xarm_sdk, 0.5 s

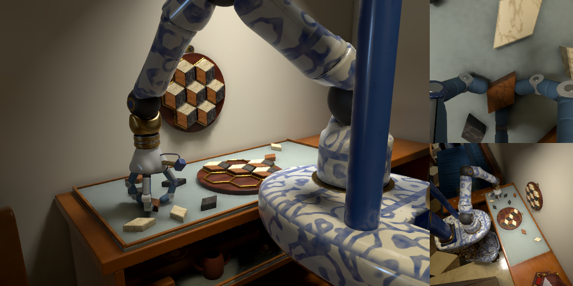R 399 297 14, -1 0 -100, 6 100 0, 39, tips 0 -28 133, 23 14 133, -24 14 133. Base. Camera -343 622 374, 79 -55 -25, -58 -82 -3
arm.set_servo_cartesian([398.6, 296.8, 13.9, 180.0, -0.3, 176.4])
arm.set_gripper_position(233)
arm.move_thumb(0.0, -28.0, 133.1)
arm.move_index(23.3, 13.9, 133.1)
arm.move_middle(-23.6, 13.9, 132.9)
base.move(0.0, 0.0, 0.0)

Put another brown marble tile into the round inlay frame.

arm.set_servo_cartesian([397.2, 290.6, 39.8, 180.0, -0.3, 176.4])
arm.set_gripper_position(138)
arm.move_thumb(0.0, -23.3, 131.3)
arm.move_index(19.2, 10.8, 130.2)
arm.move_middle(-18.7, 10.8, 130.1)
